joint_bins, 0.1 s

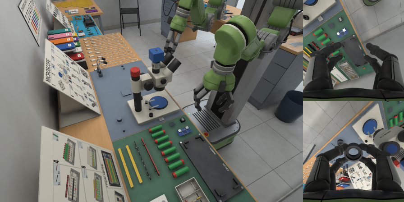R joints -29 -12 82 64 97 163 77, 492 -14 253, 31 0 -95, 58 79 19, 25, tips 20 -20 146, 18 21 145, -18 20 145, -18 -20 146. L joints 18 4 79 36 104 165 56, 526 343 200, -1 0 -100, -86 50 1, 59, tips 18 38 147, 18 -37 147, -18 -38 147, -18 38 147. Torso joints 690. Base. Camera 892 616 614, -31 -65 -70, -90 43 0

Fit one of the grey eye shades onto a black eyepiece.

116 128 123 138 126 118 127 20 128 128 128 128 128 128 128 128 128 128 128 128 128 128 128 128 128 128 128 119 128 128 128 128 128 128 128 128 128 128 128 128 128 128 128 128
